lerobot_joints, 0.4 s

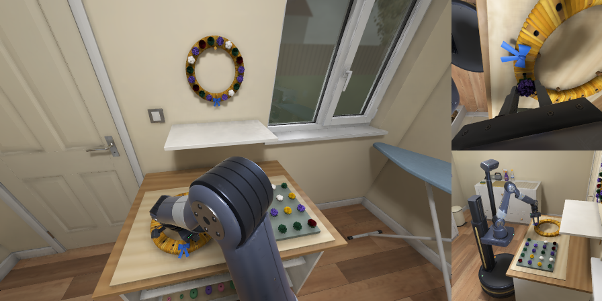R joints -41 30 96 -23 59 113, 407 203 89, 17 -29 -94, 86 50 0, 35. Torso joints 420. Base. Head -10 30. Camera 30 139 691, 85 -15 -50, -17 -98 0
{"j1.pos": -40.8, "j2.pos": 30.3, "j3.pos": 96.4, "j4.pos": -22.6, "j5.pos": 59.2, "j6.pos": 113.1, "grip.pos": 32, "t1.pos": 420.5, "forward.pos": 0.0, "left.pos": 0.0, "turn_left.pos": 0.0, "pan.pos": -10.0, "tilt.pos": 30.0}

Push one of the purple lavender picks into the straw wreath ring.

{"j1.pos": -40.7, "j2.pos": 32.3, "j3.pos": 97.2, "j4.pos": -23.3, "j5.pos": 56.6, "j6.pos": 114.4, "grip.pos": 23, "t1.pos": 420.4, "forward.pos": 0.0, "left.pos": 0.2, "turn_left.pos": 0.0, "pan.pos": -10.0, "tilt.pos": 30.0}
